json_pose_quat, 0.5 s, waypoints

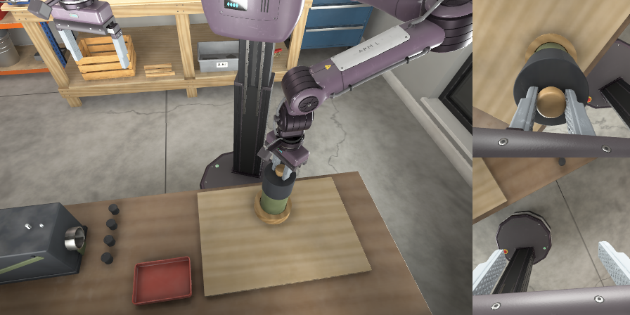R 407 -293 497, 0 0 -100, 0 -100 0, 110. L 427 167 229, 0 0 -100, -64 -77 0, 31. Base. Camera 900 136 860, -61 -13 -78, -22 97 2
{"right": {"position": [0.407, -0.293, 0.497], "rotation": [0.000, -1.000, 0.000, 0.001], "gripper": 0.110}, "left": {"position": [0.427, 0.167, 0.229], "rotation": [0.001, 0.940, -0.342, 0.001], "gripper": 0.031}, "base": [0.000, 0.000, 0.000]}

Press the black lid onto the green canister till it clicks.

{"left": {"position": [0.427, 0.167, 0.231], "gripper": 0.056}}
